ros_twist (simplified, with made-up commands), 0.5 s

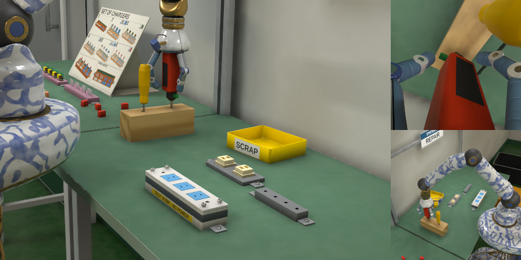R 572 -27 138, -1 0 -100, 40 91 -1, 65, tips 0 -41 147, 35 20 147, -35 20 146. Base. Camera -674 -937 467, 80 53 -28, 56 -83 3

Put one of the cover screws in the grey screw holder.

twist: {linear: {x: 0.000, y: 0.000, z: 0.090}, angular: {x: 0.00, y: 0.00, z: 0.00}}
gripper: {position: 0.065}
thumb: {thumb_x: 0.000, thumb_y: 0.000, thumb_z: 0.000}
index: {index_x: 0.000, index_y: 0.000, index_z: 0.000}
middle: {middle_x: 0.000, middle_y: 0.000, middle_z: 0.000}
cmd_vel: {linear: {x: 0.000, y: 0.000}, angular: {z: 0.000}}
